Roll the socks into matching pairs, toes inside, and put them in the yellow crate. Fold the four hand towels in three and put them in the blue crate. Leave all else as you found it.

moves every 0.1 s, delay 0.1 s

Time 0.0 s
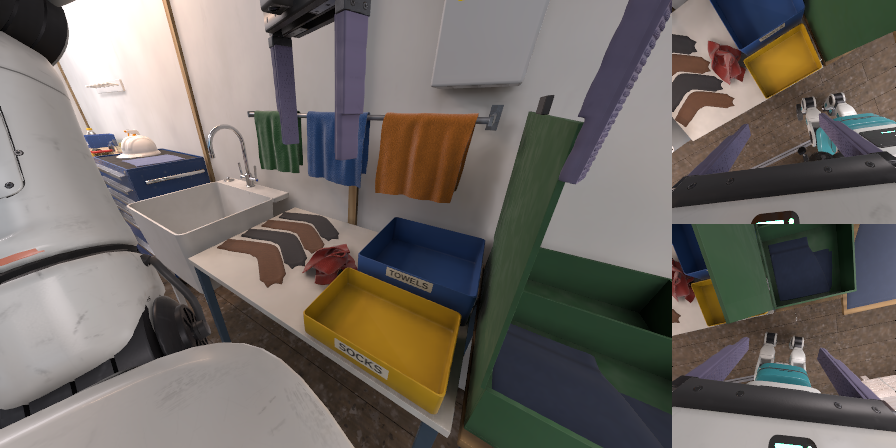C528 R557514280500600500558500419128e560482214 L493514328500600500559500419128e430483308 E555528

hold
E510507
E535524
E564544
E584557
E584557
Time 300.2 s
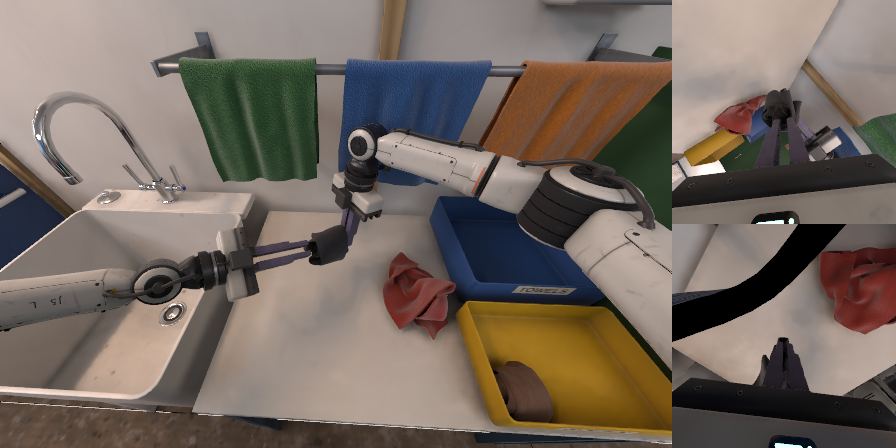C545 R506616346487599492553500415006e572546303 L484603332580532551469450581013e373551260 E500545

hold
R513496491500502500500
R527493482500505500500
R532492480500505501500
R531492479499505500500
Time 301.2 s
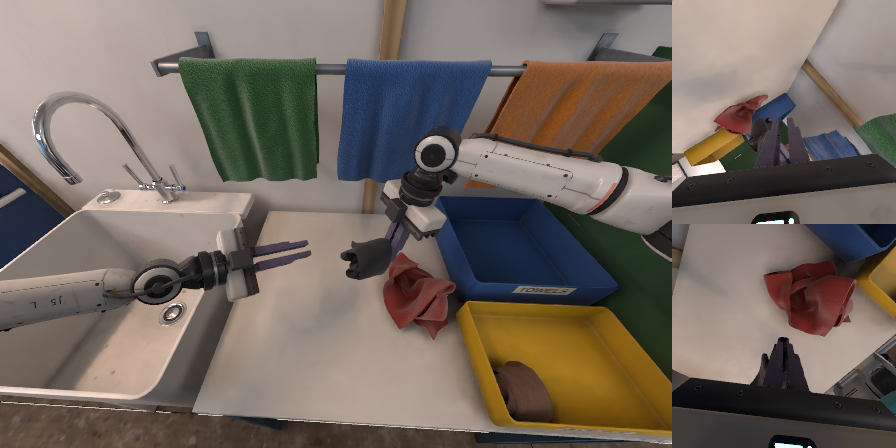C545 R533610330485599495539501408006e602544292 L484603332580532551469450581013e373551260 E500545

R540500472499509500500
R540500472499509500500
R541500472499509499500
R541499473499509499500
R540500474499508500500
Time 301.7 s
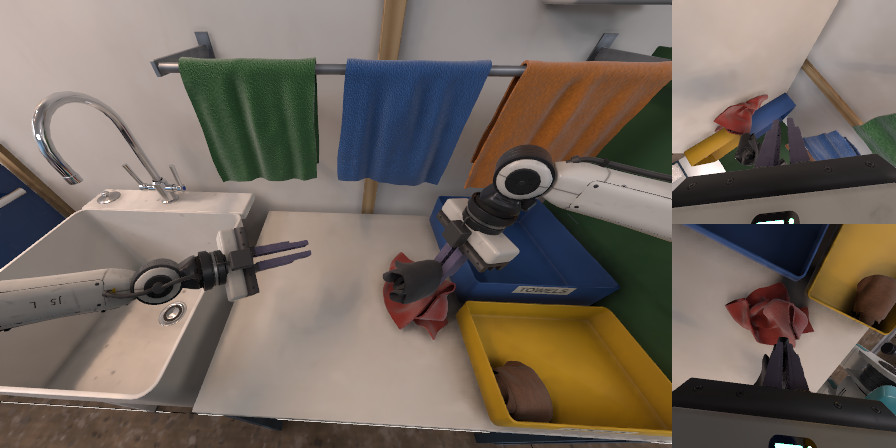C545 R555610314485599498522501402005e624544272 L484603332580532551469450581013e373551260 E500545

R540503477498508500500
R540506482498507499500
R539507485498507499500
R539507485498507499500
R540507484499506499500
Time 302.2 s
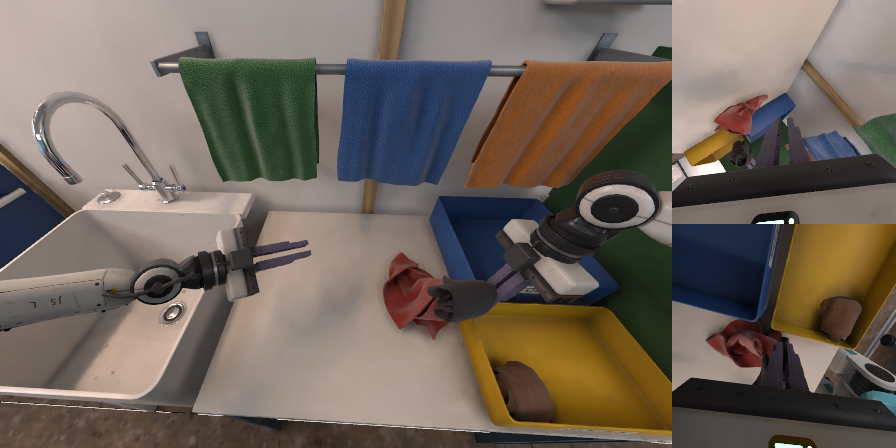C545 R578612303485599498508499400005e636542249 L484603332580532551469450581013e373551260 E500545

R540507484499506499500
R539507485499507499500
R538508485498507499500
R530514489498504499500
R522520494498501500500
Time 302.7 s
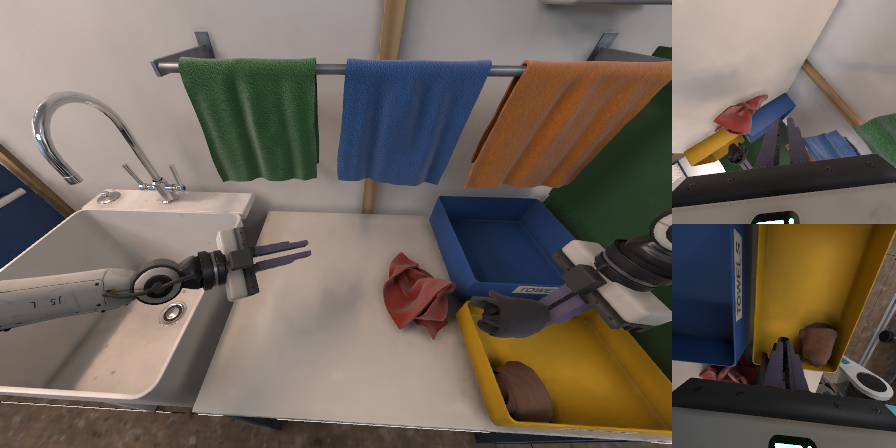C545 R599617295485599497495497400005e639539230 L484603332580532551469450581013e373551260 E500545

R519522496497500500500
R517522496
R510523497499500499500
R503524499
R500525501
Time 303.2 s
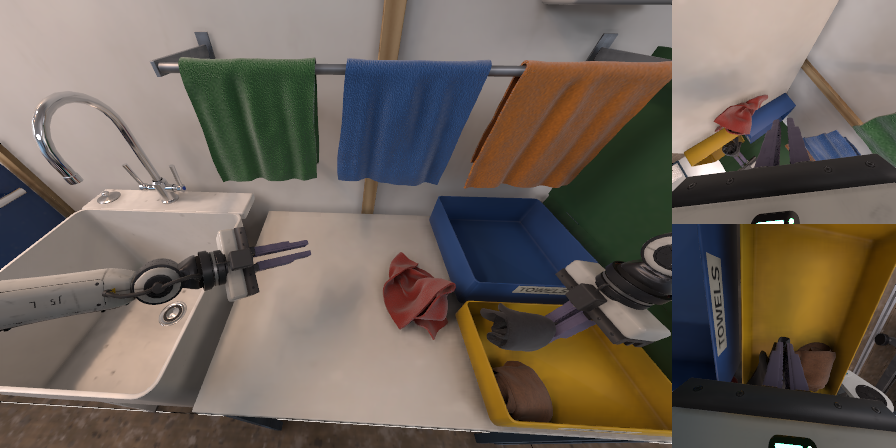C545 R607629293486599494496493400005e639539229 L484603332580532551469450581013e373551260 E500545

R499523501
R500513500
R500504500
hold
hold
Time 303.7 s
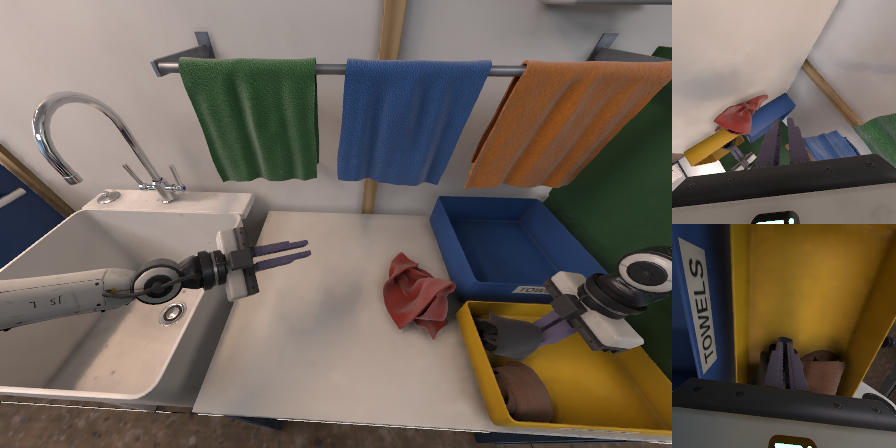C545 R607637293486599494496493400005e639541232 L484603332580532551469450581013e373551260 E500545

hold
hold
hold
hold
R499502502499500500500
